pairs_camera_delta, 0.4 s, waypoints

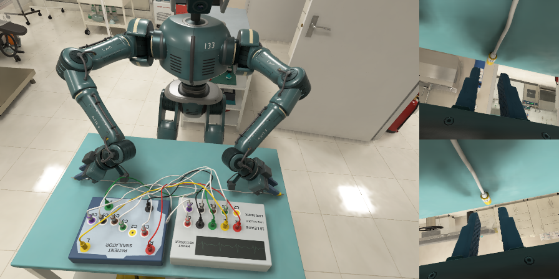R -430 112 778, -82 37 43, -4 72 -69, 26. L 223 167 801, 72 52 47, 4 -71 71, 26. Base. Camera 708, 9 -70 -71

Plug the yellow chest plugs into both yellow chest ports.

R: position x=-10 y=+5 z=+6 rotation rx=+0.0 ry=-0.3 rz=-0.4 grip=-5 | L: position x=+9 y=+7 z=+7 rotation rx=+0.0 ry=-0.1 rz=+0.0 grip=-5 | base forward=+0 left=+0 turn_left=+0.0
